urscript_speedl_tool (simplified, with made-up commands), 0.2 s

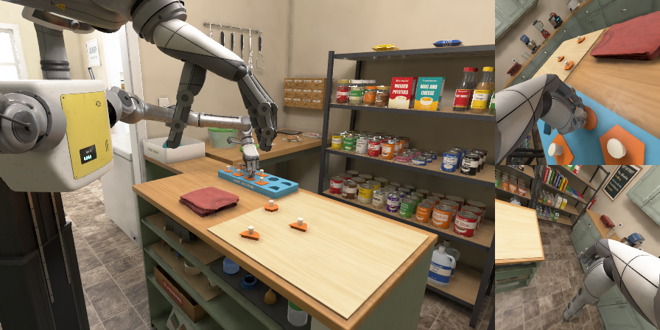R -38 79 395, 0 100 0, 100 0 -2, 104, tips 9 -10 133, 25 112 135, 7 113 135, -11 113 131. L 15 457 1376, 6 100 -3, -30 5 95, 9, tips 16 -34 134, 26 -63 136, 7 -57 135, -11 -47 60. Base. Camera 515, 0 28 96, 100 0 0

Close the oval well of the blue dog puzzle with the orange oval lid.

right: speedl(in_tool([0.000, 0.000, 0.000, 0.00, 0.00, 0.00]), a=5)
right: rq_move(0)
right: set_thumb([0.000, 0.000, 0.000])
right: set_index([0.000, 0.000, 0.000])
right: set_middle([0.000, 0.000, 0.000])
right: set_ring([0.000, 0.000, 0.000])
left: speedl(in_tool([0.000, 0.002, -0.005, 0.00, 0.00, 0.00]), a=5)
left: rq_move(229)
left: set_thumb([-0.001, 0.005, 0.000])
left: set_index([0.001, -0.005, 0.001])
left: set_middle([0.000, -0.005, 0.001])
left: set_ring([0.000, 0.000, 0.000])
set_base([0.000, 0.000, 0.00])
